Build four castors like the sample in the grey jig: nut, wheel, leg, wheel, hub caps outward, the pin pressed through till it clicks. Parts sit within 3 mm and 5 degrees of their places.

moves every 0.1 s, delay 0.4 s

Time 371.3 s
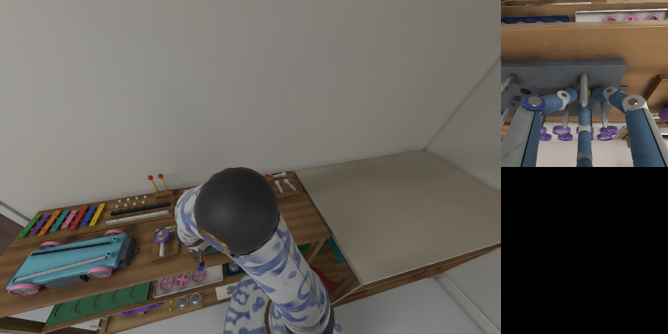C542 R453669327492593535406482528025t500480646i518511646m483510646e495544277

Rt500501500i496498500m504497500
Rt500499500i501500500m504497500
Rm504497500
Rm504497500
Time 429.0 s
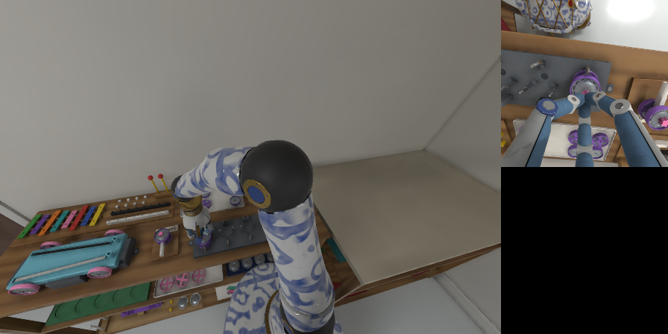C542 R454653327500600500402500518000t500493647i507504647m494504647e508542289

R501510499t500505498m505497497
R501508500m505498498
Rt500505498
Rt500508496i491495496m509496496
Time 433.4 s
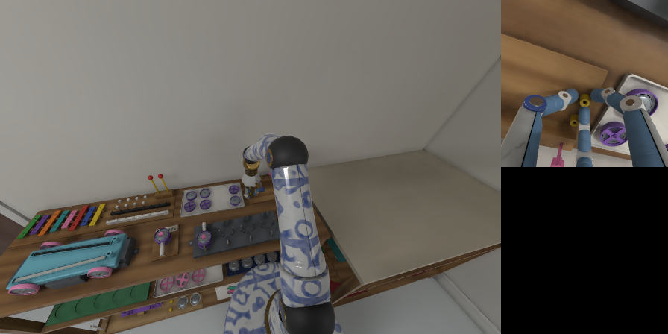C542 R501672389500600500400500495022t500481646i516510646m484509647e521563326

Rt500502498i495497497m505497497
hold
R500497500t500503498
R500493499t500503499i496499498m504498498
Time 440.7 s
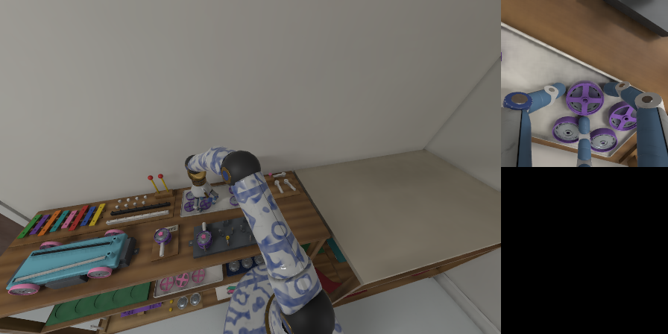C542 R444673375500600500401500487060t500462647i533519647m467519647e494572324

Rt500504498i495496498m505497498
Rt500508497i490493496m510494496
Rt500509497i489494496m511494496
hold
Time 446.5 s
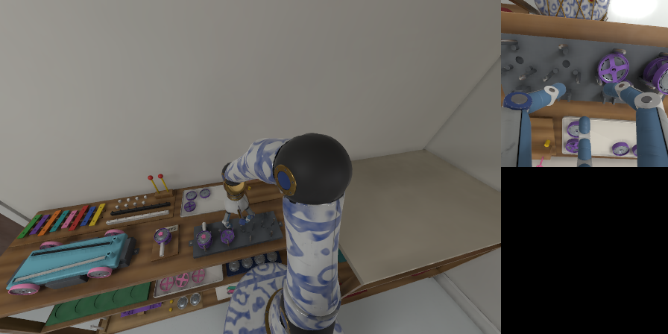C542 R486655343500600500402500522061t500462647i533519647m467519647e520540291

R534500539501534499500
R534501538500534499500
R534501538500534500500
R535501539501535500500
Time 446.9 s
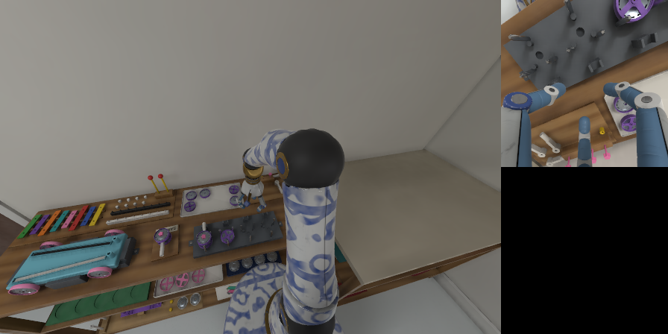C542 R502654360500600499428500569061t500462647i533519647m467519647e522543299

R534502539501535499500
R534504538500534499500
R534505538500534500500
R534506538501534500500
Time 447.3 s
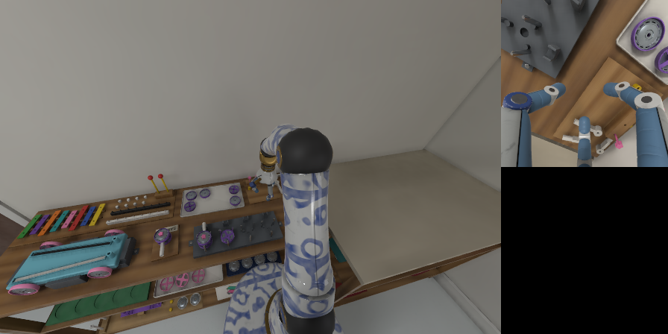C542 R519654379500600499479501598061t500462647i533519647m467519647e523549310

R534507537501534499500
R530508533501530499500
R525509528501525500500
R517510519501517500500
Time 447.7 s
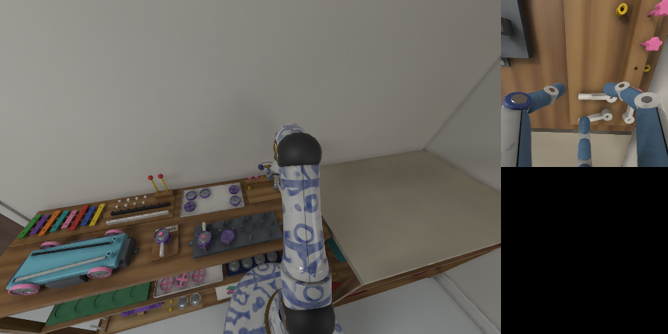C542 R535655396500600499533501595061t500462647i533519647m467519647e526559323

R510510512500510500500
R504506505501505500500
hold
hold
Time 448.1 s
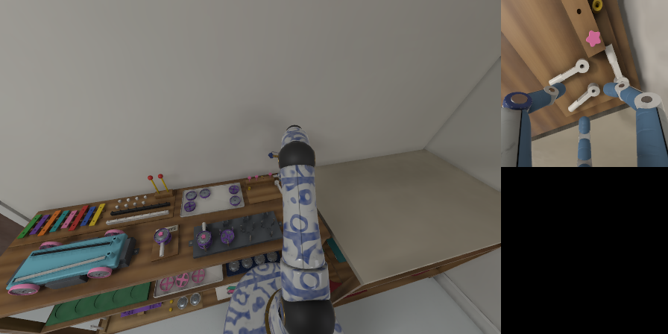C542 R548659410500600500572500570061t500462647i533519647m467519647e530573335

hold
R501506499t500503500i497498500m502498500
R502512498t500505500i495497500m504497500
R502514498t500505500m504497500
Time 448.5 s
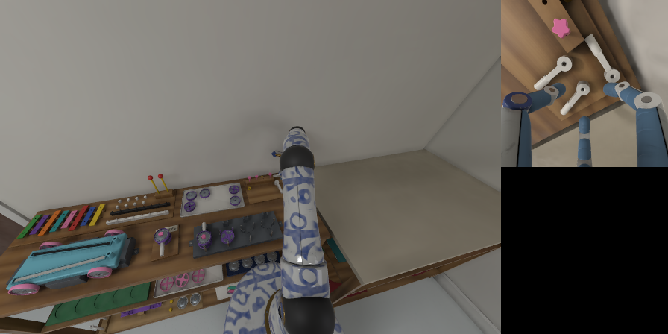C542 R551661413500600500578500562061t500462647i533519647m467519647e532577338

R501512498t500505500i495497500m505498500
R500510499t500505500i495497500m505498500
R500510500t500505500i495497500m505498500
R500509500t500505500i495497500m504497500
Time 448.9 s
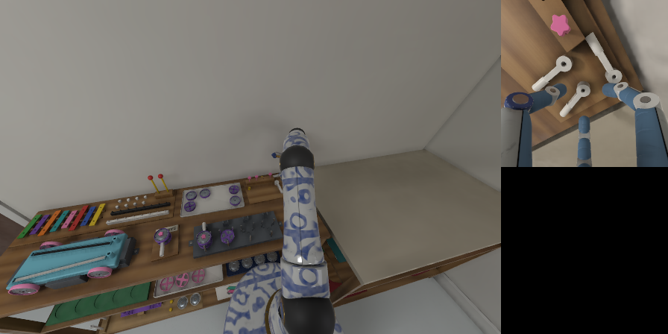C542 R551663413500600500578500562058t500463647i532518647m467519647e532578338

R500506500t500505500i495497500m504497500
R500504500t500505500i495497500m504497500
R500503500500501500500t500505500i495497500m505498500
Rt500505500i495497500m505498500
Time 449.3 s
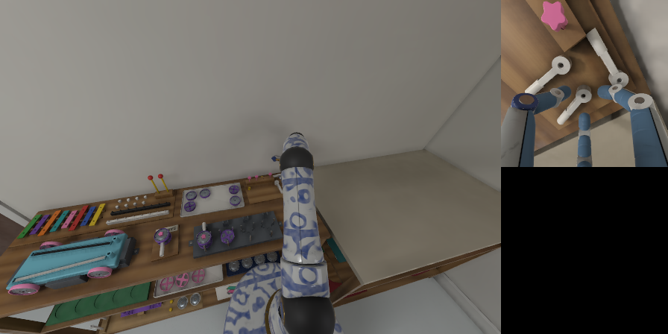C542 R552669413500600500578500562043t500471647i525514647m474515647e532579339

Rt500505500i495497500m505498500
Rt500505500i495497500m504497500
Rt500500499i499500500m504497500
Rm505497500
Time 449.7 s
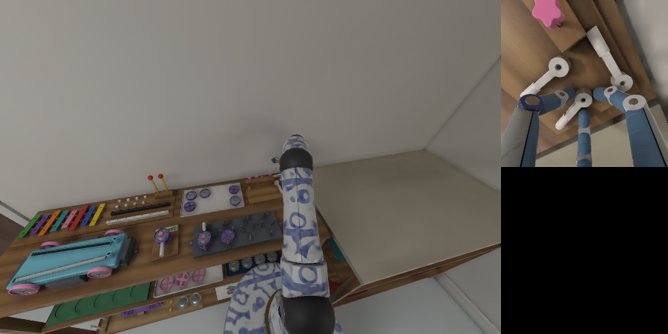C542 R552672413500600500579500562030t500477647i519511647m479512647e532580339

Rt500499500m505497500
Ri498498499m501499500
R500499500t500504499i493495497m504498498
R500497500t500508496i489493494m508496495
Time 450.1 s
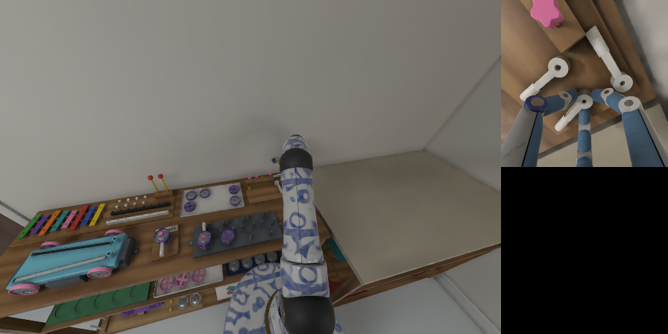C542 R552672413500600500579500562022t500480647i516510648m484509647e532580339

R499493499500499500500t500510496i488493494m511494494
R497488496500496500500t500506497i492495496m507496496
R494484493500493500500e493488493
R488481487500487500500
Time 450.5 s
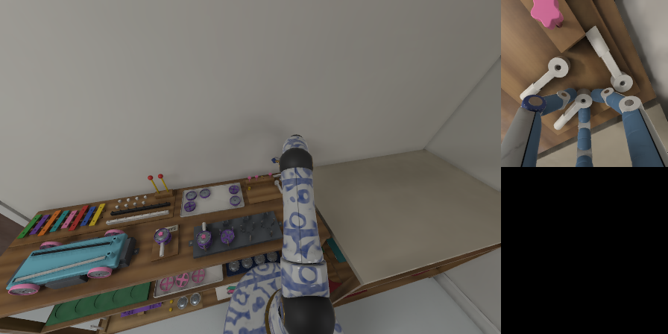C542 R552671413500600500579500562021t500479647i516509647m486508647e532580339

R482480480500481500500m506496497
R475479473500474500500
R469480467500467500500t500508497i491494496m508496496
R466484464500464500500t500509497i490493495m509495495
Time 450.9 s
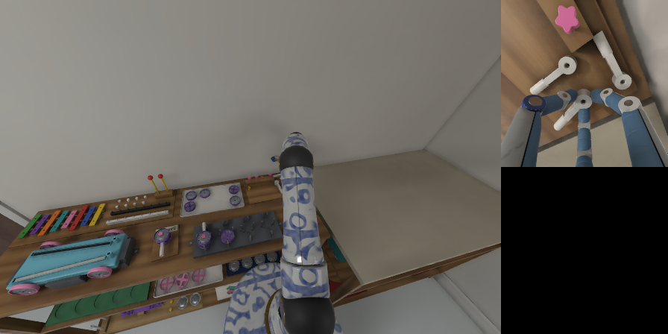C542 R550666411500600501575500566019t500480646i515509647m487507646e530576337

R465487463499463500500m510495495
R466489463499464500500
R465491462499463500500t500509496
R465493461499462500500m509494495
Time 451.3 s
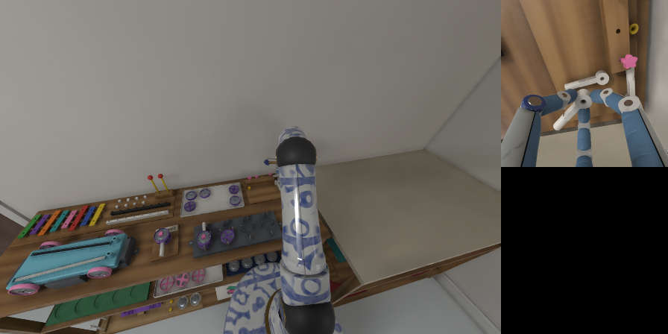C542 R540658400500600501544499590019t500480646i515509647m487507646e526562326

R465494462499463500500
R465495462500463500500
R465496462500463500500
R465497462499462500500
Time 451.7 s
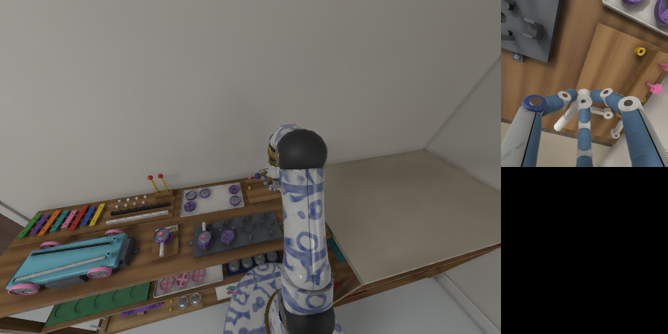C542 R526653385500600501496499600018t500480646i515509647m487507646e523550312

R466498463499463500500
R466499463499463501500
R465500461499463501500
R465502462499463500500
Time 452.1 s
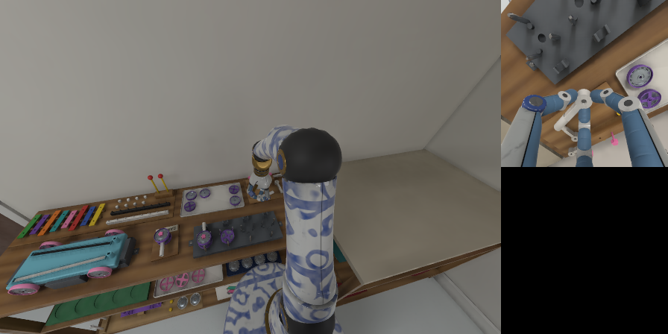C542 R508651366500600501436499577018t500481646i515509647m487507646e522543299

R466503463499463500500
R470504467499467501500
R475505472499473501500
R481507480499481500500
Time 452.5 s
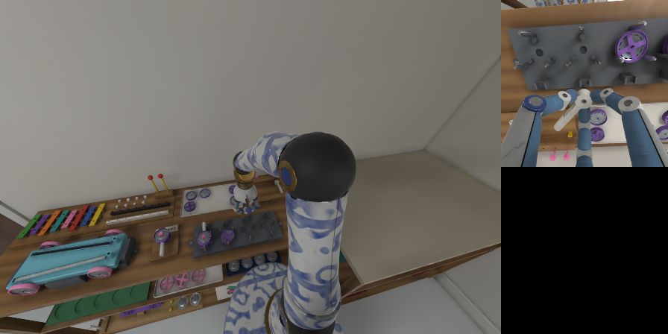C542 R493651349500600501404500529018t500481646i515509647m487507646e521540290

R488508488500488500500t500506498i493495497m505495497
R495505494500494501500
Rt500506497
Rt500507497m506496497
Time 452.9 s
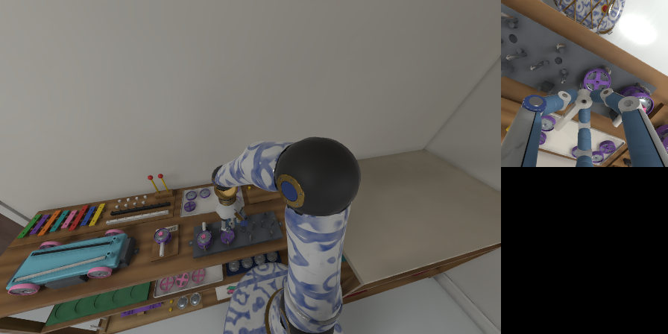C542 R479653335500600500402500479018t500481646i515509647m487507646e519539286

hold
R500501501
R499508501500496500500
R498515500500492500500
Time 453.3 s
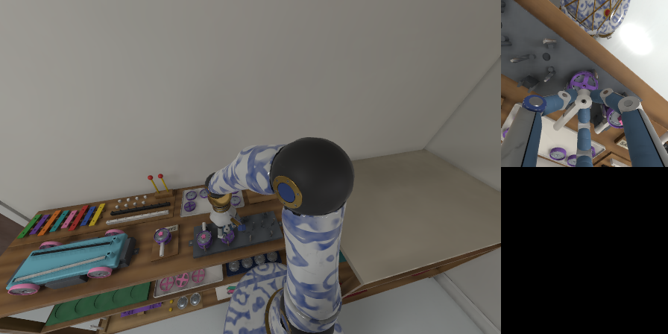C542 R476655331500600500406500467019t500480647i515509647m486507646e518539286

R499515500500494500500
R500511500
R501506500500502501500
R501503500499504503500
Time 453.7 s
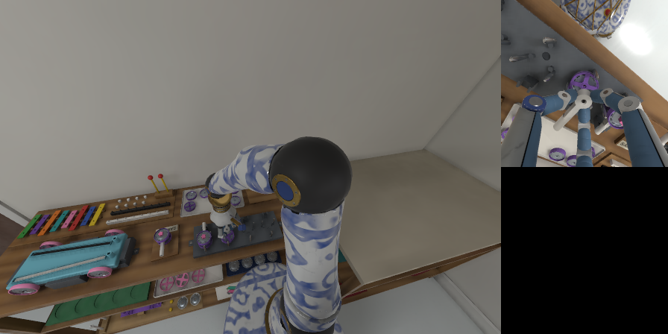C542 R476656331500600500406500465019t500480646i515509647m486507646e517540287

R501501500499505504500
R501501501499504504500
R501502501500501503500
R500502500500497503500
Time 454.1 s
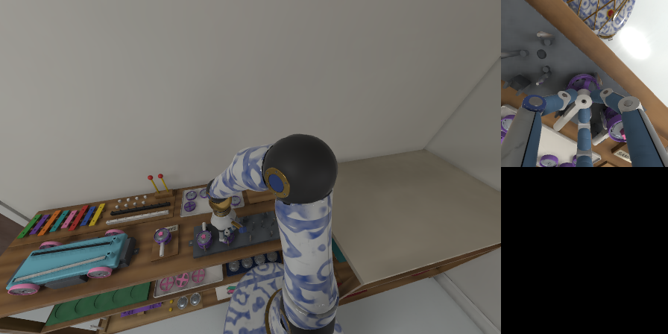C542 R476662331500600500408500461019t500480646i515509647m486507646e516541291

hold
Ri493494496
R500500500
hold
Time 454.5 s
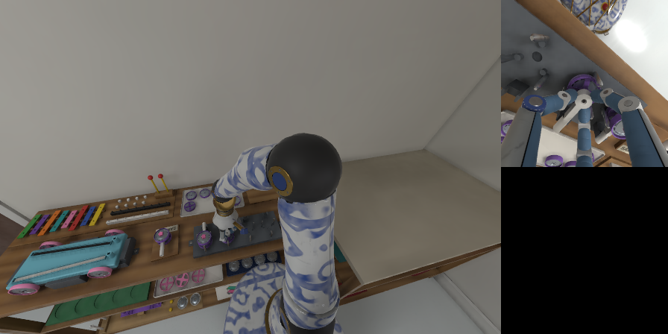C542 R476663332494600499406494465019t500480646i515509647m487507646e517541291

hold
R499498499500499496500
R498497499501499492500
R498498500501498495500
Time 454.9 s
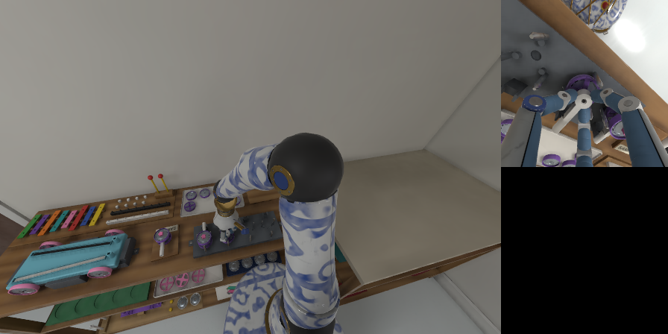C542 R476663331492600499407492463019t500480646i515509647m487507646e518541291

R500499501500496501500
R501501500500496503500
R501501500500498504500
R501501500499501504500
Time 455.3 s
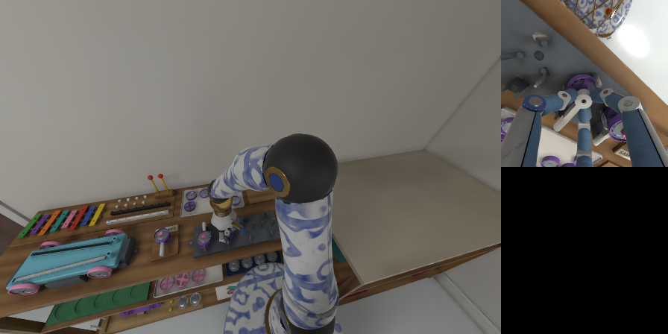C542 R475662331499600499407499462019t500480646i515509647m487507646e516541291

R501502500499503503500
hold
R500500500500501501500
hold
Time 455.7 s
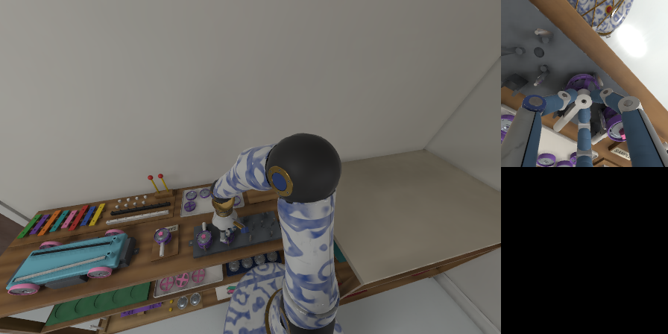C542 R475662331495600499409495458019t500480646i515509647m487507646e517541291

hold
R499498500500501495500
R498497499501503492500t500508497i494494497m504496498
R499498500501504495500
